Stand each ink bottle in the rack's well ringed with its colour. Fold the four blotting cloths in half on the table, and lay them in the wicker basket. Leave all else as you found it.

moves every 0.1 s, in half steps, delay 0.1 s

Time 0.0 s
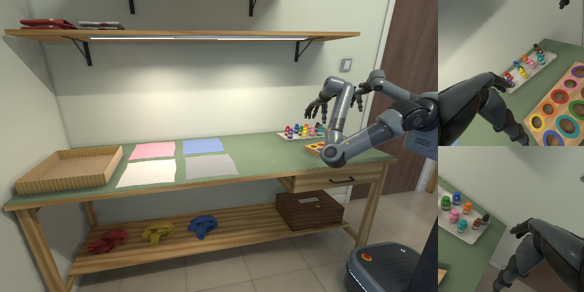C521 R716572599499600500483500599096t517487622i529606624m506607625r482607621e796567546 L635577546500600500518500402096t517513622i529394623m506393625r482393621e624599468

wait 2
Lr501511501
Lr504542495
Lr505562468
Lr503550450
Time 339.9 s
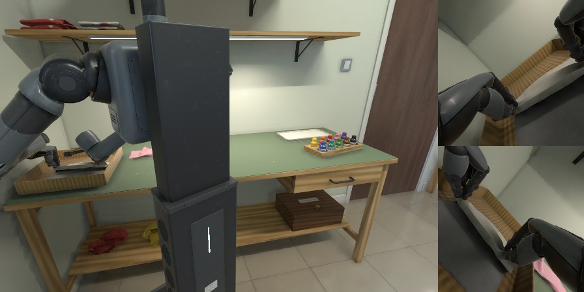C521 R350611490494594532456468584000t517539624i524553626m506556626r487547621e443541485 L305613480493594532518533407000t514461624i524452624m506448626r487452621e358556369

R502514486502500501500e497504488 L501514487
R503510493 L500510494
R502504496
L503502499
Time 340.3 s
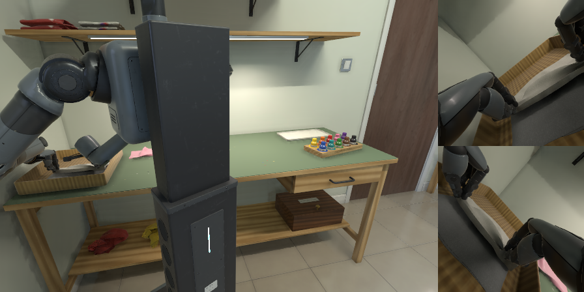C521 R350614488493594533456467584000t517539624i524553626m506556626r487547621e442542483 L305615478493594533518534408000t514461624i524452624m506448626r487452621e358556368

hold
R500500500
hold
Rt504527488i499483493m500491495r500503501 Lt506473488i499513494m500509495r500497500
R500498500t501508496i500500498m500503498r499509501 L500498500t504493496i500496500m500495498r499492500
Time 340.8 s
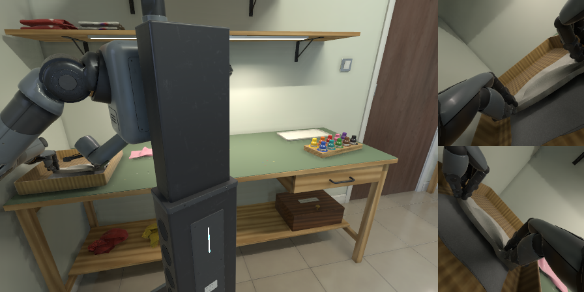C521 R350614487493594533456467584000t517539624i524553626m506556626r487548621e442542483 L305615478493594533518533408000t514461624i524452624m506448626r487451621e358556367

Rt500487499i501515500m500513499r498519501 Lt503513500i502479502m500483499r498482500
Rt500480500i502519499m500513499r498520500 Lt503520500i502476501r498479501
Rt500478501i502519499m500515500 Lt502522501i502480499m500485499r499486500
Rt500489500i501509499m500508500r499510499 Lt501511500i501490499m500492499r499491499
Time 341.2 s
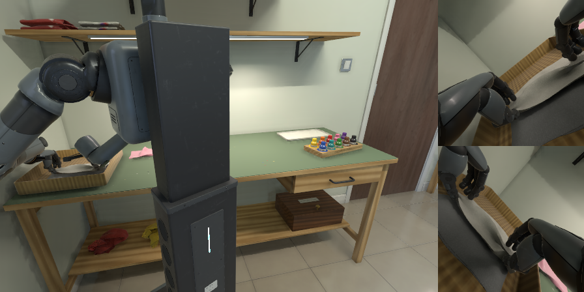C521 R350614487494594533456467584031t517523623i526571625m506570624r485569621e442542483 L305615478493594533518533408031t517478623i526429625m506431625r485430622e358556367

Ri500503500 Lt500503500i500497500m500495500
Rr500503500
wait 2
R502498501 L500498500
R502494501 L500494500
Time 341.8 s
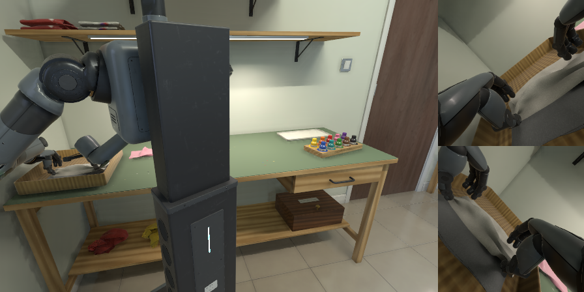C521 R350613487494594533456468584038t517519623i526574625m506574624r485574621e442541483 L305615478493594533518533408038t517481623i526426625m506426625r485426621e358556367

R500492500 L500490500
R500490500 L502490501
R500488500498498499500 L500488500
R500486500496496500500 L500486500497502501500
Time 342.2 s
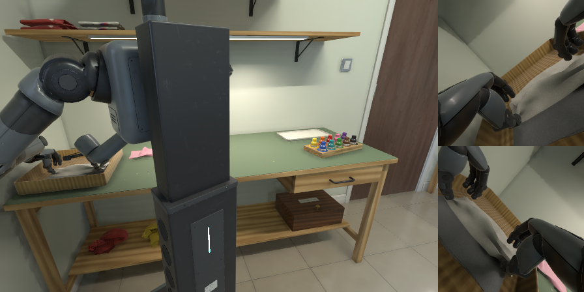C521 R350612487493594533456468584038t517519623i526574625m506574624r485574621e442541484 L305613478493594533518534408038t517481623i526426625m506426625r485426621e358556367

R501476503492498499500 L501476503492502499500
R501464507488500497500 L502464505488500497500
R505454515484500496500 L503452512484500497500
R506450522480500496500 L506448522480500496500
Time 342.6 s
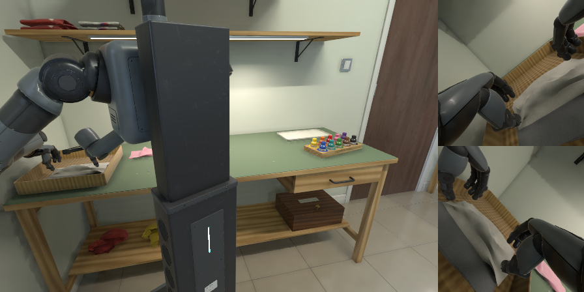C521 R350606488494596526454474585038t517519623i526574625m506574624r485574621e445537491 L305607478494596527518527406038t517481623i526426625m506426625r485426621e356553368

R506452526478500495500e520470545 L508450527478500495500
R505456528480500496500 L508458527480500496500
R504466521484500497500 L506466522484500497500
R503478514490500498500 L503476512490500498500
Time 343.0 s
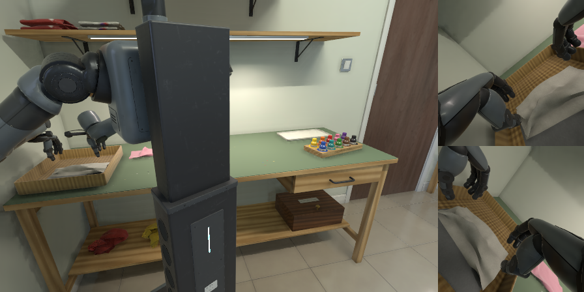C521 R352596493497599512454488588038t517519623i526574625m506574624r485574621e448532499 L307597484497599512519513403038t517481623i526426625m506426625r485426621e351549375

R502488505 L502488505
R501494503498500499500 L502496501498500499500
hold
hold
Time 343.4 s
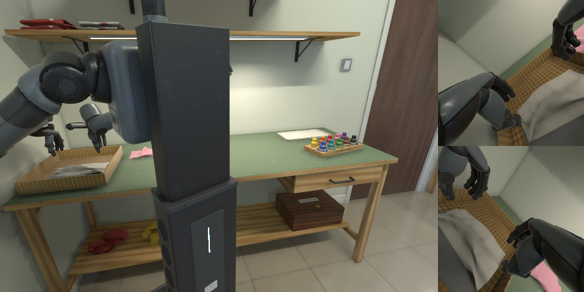C521 R352593494498600508453492588038t517519623i526574625m506574624r485574621e449532500 L307595485498600509519509402038t517481623i526426625m506426625r485426621e350548376

hold
hold
R506500502500502500500t500503500i500497500m500497500r500496500 L504500502500502500500t500496500i500505500m500504500r500503500
R511500505500504500500i500498500m500499500 L507500505500504500500t500494500i499506500m500505500r500504500
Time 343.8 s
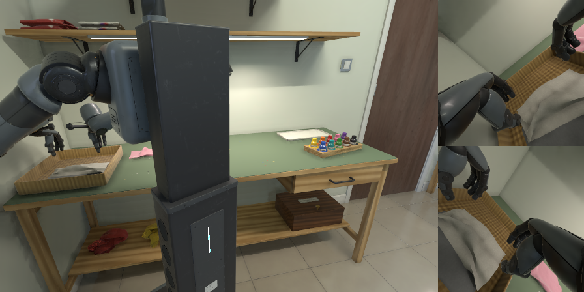C521 R352594495498600508454492588037t517520623i526574625m506573624r485573621e449532500 L307595485498600509519509402036t517480623i526427625m506427625r485427621e350548376

R518500510500504500500t501512498i499493499m500497499 L516500509m500505500r500504500
R526500515500504500500t500502500i500498500m500498500 L527500514498502499500t501493499i500505499m500502499r500503500
R536500522498504499500t501508499i500495499m500497500 L536500517t500499500i500500499m500502500r500501500
R546502526498504499500t500497502i500501501m500500501e537498531 L544500523497502501500i500499500m500501500r500501500
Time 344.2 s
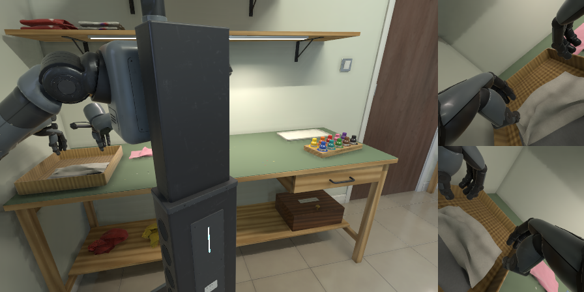C521 R358594498498600508457492590026t517527622i526569624m506570624r485570621e454533504 L312595487499600508517508402024t517473623i525434624m506431624r485431621e350549378

R554502532t500504500i500497500m500499500e547494537 L554500527
R563500535498502499500t499495501i500502500m500500501 L563500531498500499500
R572502541496502498500 L572502535496500498500
R578502546496502498500i500502500 L579502538
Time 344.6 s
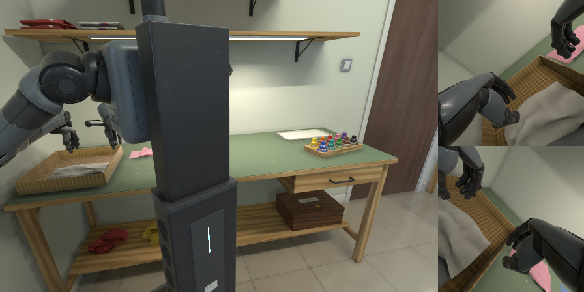C521 R371594505498600506458494591028t517525623i526569624m506570625r485570621e466532513 L325596494499600506517506402026t517474623i525432625m506432624r485432621e352552381

R581502550496502498500m500500499e581488539 L584500542498500499500
R586502549496502498500e586484534 L588502544496500498500
R586502549496502498500e588482528 L586502543496500500500
R584500548496502498500 L586502543
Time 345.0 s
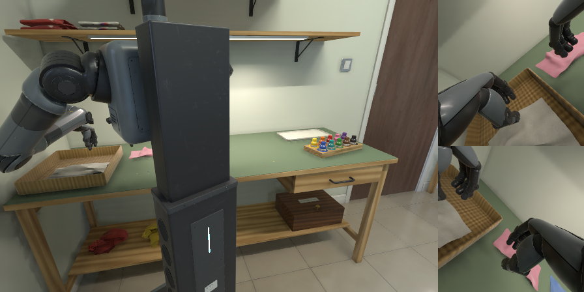C521 R389594516499600504459496591030t516523624i526570624m506570624r485570621e485529520 L344596504499600503517503401026t517474623i525432625m506432624r485432621e356557389

R583500550496502498500 L586500543498500499500
R583502550496500498500 L586502543496500498500
R584508548496500498500e587474504 L584506542496500498500
R583514550496502498500e581472499 L583514544
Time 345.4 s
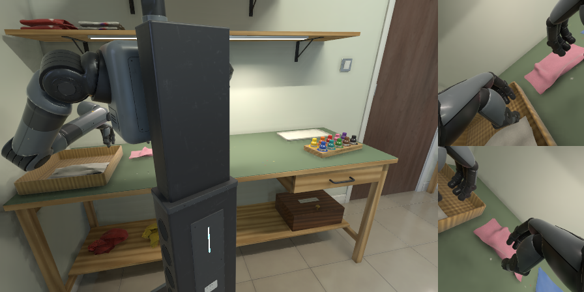C521 R407595527499600502460498592030t516523624i526570624m506570624r485570621e504525522 L362597513500600501517501401026t517474623i525432625m506432624r485432621e362561400

R576528547e568482494 L575528543498500499500
R565544543e554496490 L565544541
R550554536e537506490 L551554534
R538558529 L537560526
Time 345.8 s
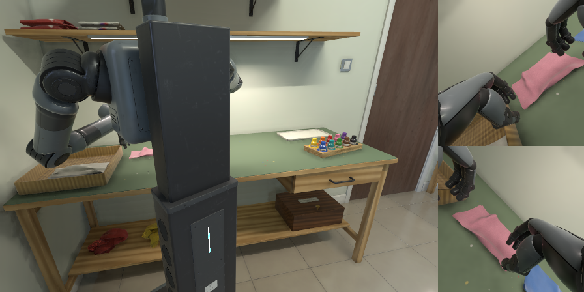C521 R421603537500600501460499592030t516523624i526570624m506570624r485570621e516523521 L377605522500600500517500401026t517474623i525432625m506432624r485432621e369564409

R522556516 L521556518
R510552507 L509552508
R504542502 L502544501500498500500
R502534501 L500534500
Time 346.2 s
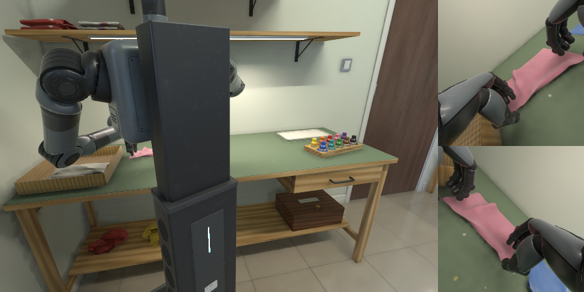C521 R424614539500600501460500592030t516523624i526570624m506570624r485570621e517528519 L380616525500600500517500401026t517474623i525432625m506432624r485432621e374565411

R500522500 L500522500
R500514500 L500514500
hold
hold
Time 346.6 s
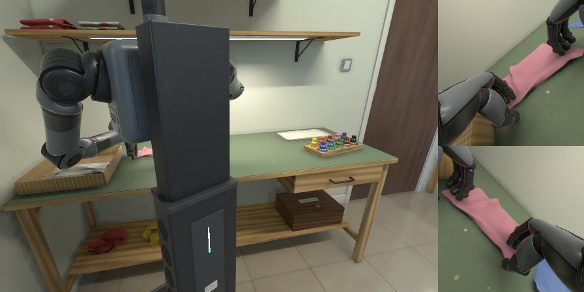C521 R424618539500600501460499592030t516523624i526570624m506570624r485570621e516530519 L380620525500600500517500402026t517474623i525432625m506432624r485432621e375566411

hold
R500502500 L501502498
R500504500 L500504500
R499506497 L500506500
R498508499 L500506500
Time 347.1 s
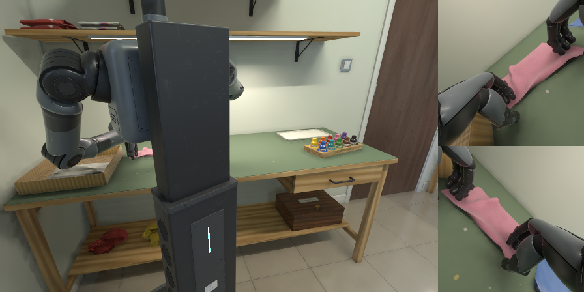C521 R424619539500600501460499592030t516523624i526570624m506570624r485570621e516531519 L380620525500600500517500402026t517474623i525432625m506432624r485432621e375566411

R500506500 L500506500
R500504500 L500504500
R500504500 L500502500
R500506500m500500501
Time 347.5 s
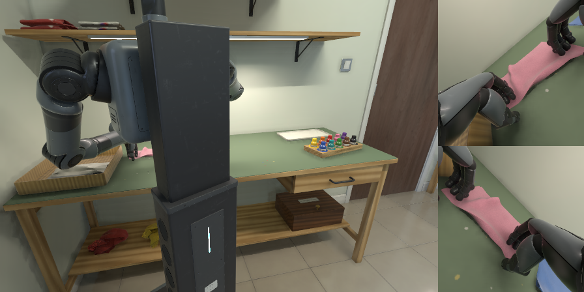C521 R424620539500600501460499592030t516523624i526570624m506570624r485570621e515532518 L380621525500600500517500402026t517474623i525432625m506432624r485432621e375566411

L500504500
R501504498t501501500 L498504504
Ri500501501 L498504506
L499502508
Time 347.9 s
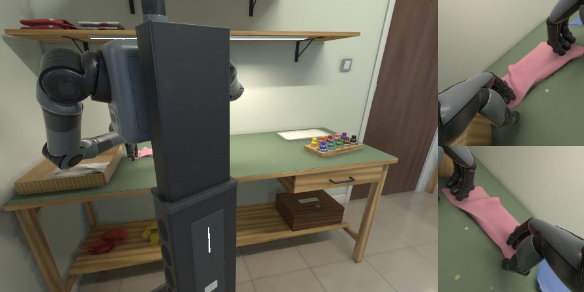C521 R424620539500600501460499592030t517523624i526570625m506570625r485570621e515532518 L380621525500600500517500402025t517474623i525433625m506433624r485432621e375566412

R500504500m500501500 L499502508500500500500m500499501
L499504508m500498501
Ri500501500 L498502506
Li500498500
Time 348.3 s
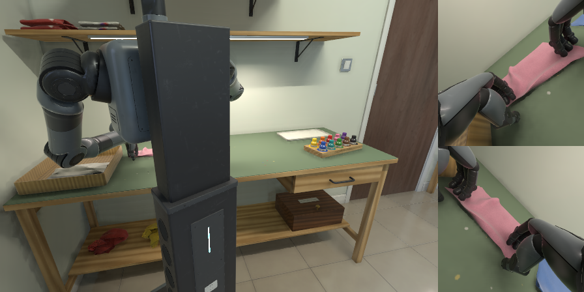C521 R424620539500600501460499592030t517524624i526570625m506570624r485570621e515532518 L380621526500600500517500401025t517475623i525433625m506433624r485432621e376566413

hold
Ri500501500 Li500498500
Rm500501501 Lm500497501
R500504500500500500500t500505500i500495500m500496500r500495500 L498504504t500495500i500504500m500504500r500504500
R500504500504500502500m500495500 L498502506
R499504502504500502500t500505500i499495500m500495500r500495500 L497502507i500504500m500504500r500504500
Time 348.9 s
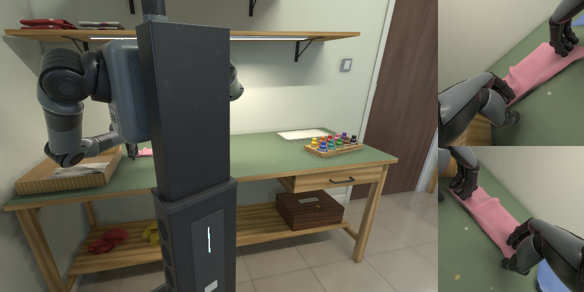C521 R424620539499600502460498592026t517526624i525568625m506568625r486568621e516532518 L379621527500600500517501401022t517472623i525433625m506435624r486434621e376566414

R501504503504500502500t500505500i499494500m500495500r500495500 L499502508t500496500i500504500m500504500r500504500
R500506504t500506500i499495500m500495500r500495500 L499502508t500496500i500504500m500504500r500504500
R500506504t500507500i499494500m500495500r500495500 L499502508t500496500i500504500m500504500r500504500
R500504506t500509499i499494500m500495500r500495500 L499502508t500496500i500504500m500504500r500504500
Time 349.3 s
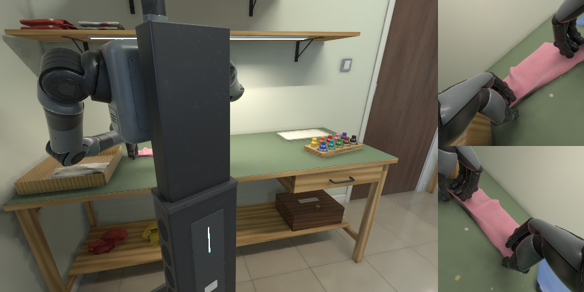C521 R424619539498600504460496592019t516526625i525561625m506562625r486561621e516532518 L379621528500600500517500402011t517467623i525439624m506440624r486439621e376565415

Rt501510499i499494500m500495500r500495500 L499502508t500496500i500504500m500504500r500504500
R500504506t501510499i499494500m500495500r500495500 L497502507t500496500i500504500m500504500r500504500
R500504504i499493499m500495500r500494500 L498502506t500496500i500504500m500504500r500504500
Rt500507499i499493499m500495500r500494500 L498502506t500495500i500504501m500504501r500504500
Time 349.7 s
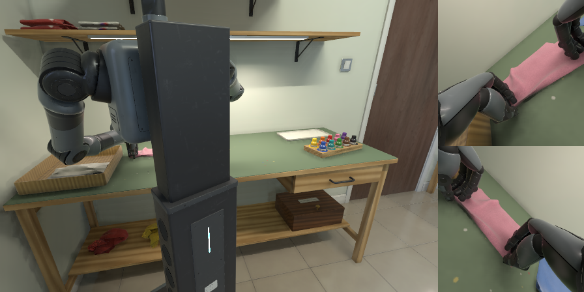C521 R424619540499600504460496592003t517535624i524554625m506556625r487555621e516532518 L379621530500600500517500402003t517464624i524444624m506445624r487444621e376564417

Rt500508499m500494500r501494500 L498504506t500494499i500504500m500504500r500504500
Rm500494499r500495500 L498504504t500493499i499506499m500505500r500505500
R499504502t500508499 L499504502t500496499m500501500r500505500
Rt501508499 Lt502485495i499508497m500504498r500504500
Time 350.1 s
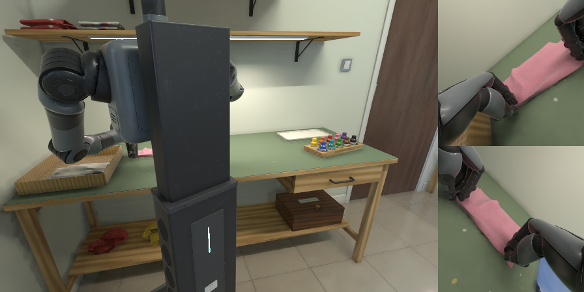C521 R423619540498600504460496592000t516538624i524550625m506549625r487548621e515532518 L379621530500600500517500402000t516462625i524448625m506449625r487449621e376564417

Rt501509497i500496499 Lt503473489i499515494m500507496
Rt503521492i499489496m500494498 Lt505466484i498519491m500510495
Rt505531485i499482492m500491495
Rt506533484i498481491m500491495
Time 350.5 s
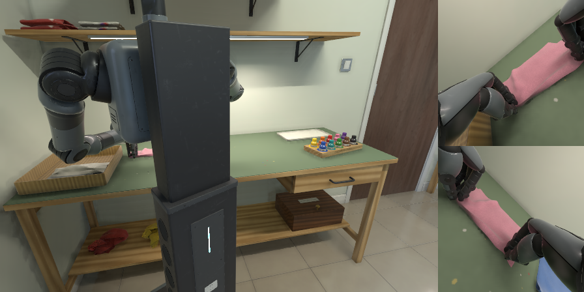C521 R423620540498600504460496592000t515541624i524549624m506547624r487547621e515533518 L379621531500600500517500401000t516461624i524448625m506449625r487452621e376564417

Rt506532484
L500504500
R501504503
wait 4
R499496502t505527487i499486493m500495496r500503500
R501486503t503506496i500503500m500509501r499511501
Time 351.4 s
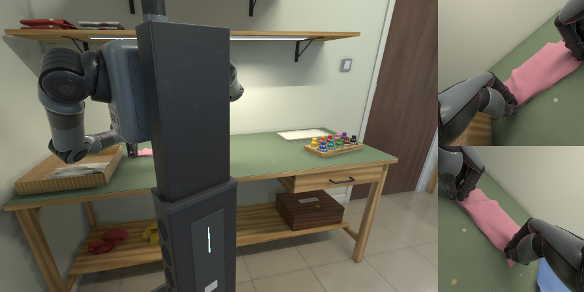C521 R423619540499600504460496592000t515543623i524549624m506548624r487548621e516532518 L379621531500600500517500402000t516461624i524448625m506449625r487452621e376564417

R500478504496502498500t501480501i502523502m500522501r498523502
R498478504491502496500t502475501i503528501m500529502r498522500
R498484504493500497500t500475501i502521500m500520500
R499492502i501510499m500510499r499509498
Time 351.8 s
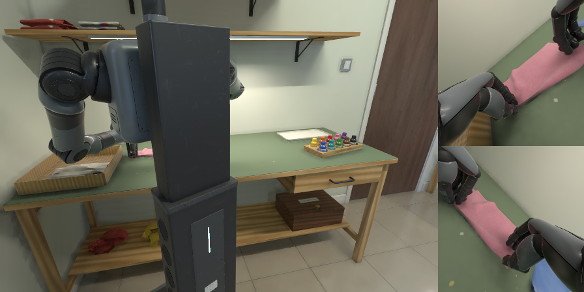C521 R423615541500600500461500592037t517521624i526575626m506575626r485572622e516529519 L379621531500600500517500401000t516461624i524448625m506449625r487452621e376564417

R501502503t500494500i500503499r499507499
R501510503
R500518500r500502500
R501520498
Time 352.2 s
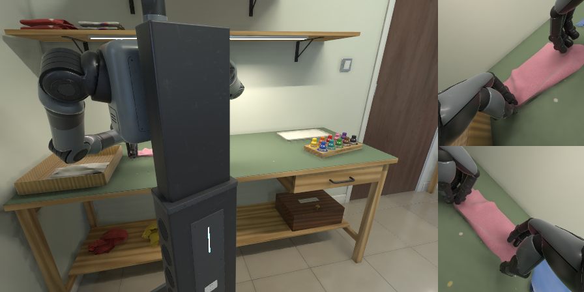C521 R424617541500600500461500592046t517515624i526578625m506578625r485578621e516530519 L379621531500600500517500401000t516461624i524449625m506449625r487452621e376564417

R500514500
hold
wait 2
R500502500
R500504500
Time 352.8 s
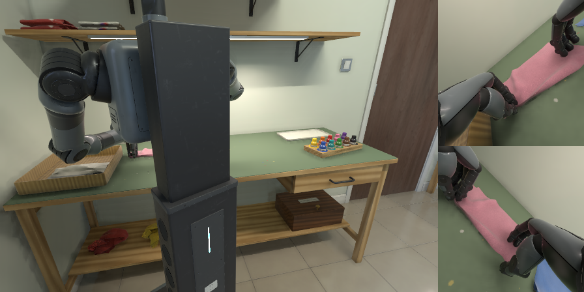C521 R424619541500600500461500592046t517515624i526578625m506578625r485578621e516531518 L379621531500600500517500401000t516461624i524448625m506449625r487452621e376564417

R500508500
R500508500
R500508500
R500510500
